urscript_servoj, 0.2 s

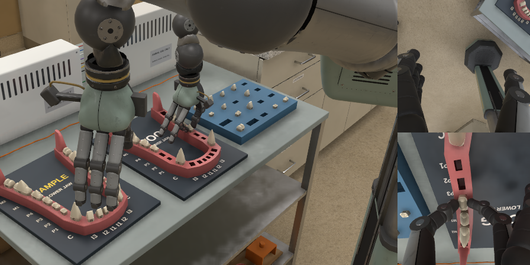R joints 53 57 -87 91 -64 -21 65, 428 -369 62, -3 -5 -100, 57 82 -6, 11, tips 0 -16 144, 23 93 137, 0 13 146, -23 93 137. L joints 133 60 -129 126 -78 16 -119, 425 317 402, 0 0 -100, 0 -100 0, 126, tips 0 76 145, 23 -74 147, 0 -74 147, -23 -74 147. Torso joints 902. Base. Camera 203 929 882, 13 -83 -54, -98 -18 5
servoj([0.9238, 0.9981, -1.5228, 1.5934, -1.1128, -0.3688, 1.1268]) # right
rq_move(233) # right
set_thumb([0.000, -0.016, 0.144]) # right
set_index([0.023, 0.093, 0.137]) # right
set_middle([0.000, 0.013, 0.146]) # right
set_ring([-0.023, 0.093, 0.137]) # right
servoj([2.3236, 1.0411, -2.2432, 2.1946, -1.3642, 0.2879, -2.0815]) # left
rq_move(0) # left
set_thumb([0.000, 0.076, 0.145]) # left
set_index([0.023, -0.074, 0.147]) # left
set_middle([0.000, -0.074, 0.147]) # left
set_ring([-0.023, -0.074, 0.147]) # left
set_torso([0.902])
set_base([0.000, 0.000, 0.0000])

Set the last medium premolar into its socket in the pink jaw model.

servoj([0.9237, 0.9988, -1.5226, 1.5956, -1.1135, -0.3695, 1.1286]) # right
rq_move(229) # right
set_thumb([0.000, -0.017, 0.144]) # right
set_ring([-0.023, 0.093, 0.138]) # right
set_base([0.000, 0.000, 0.0003])
